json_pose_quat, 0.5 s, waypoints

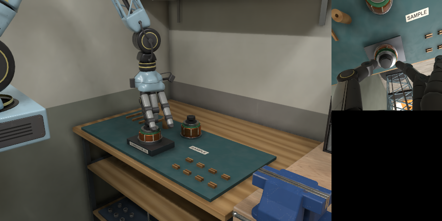R 565 14 125, 0 -1 -100, -30 -96 1, 48, tips 0 -37 176, 30 123 158, 0 34 178, -30 122 159. Camera -25 -826 497, 59 74 -32, 78 -63 -3
{"arm": {"position": [0.565, 0.014, 0.125], "rotation": [0.006, 0.989, -0.150, -0.001], "gripper": 0.048, "thumb": [0.000, -0.037, 0.176], "index": [0.030, 0.123, 0.158], "middle": [0.000, 0.034, 0.178], "ring": [-0.030, 0.122, 0.159]}}

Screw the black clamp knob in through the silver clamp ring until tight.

{"arm": {"position": [0.547, 0.013, 0.193], "index": [0.030, 0.125, 0.157], "middle": [0.000, 0.035, 0.178], "ring": [-0.030, 0.125, 0.156]}}
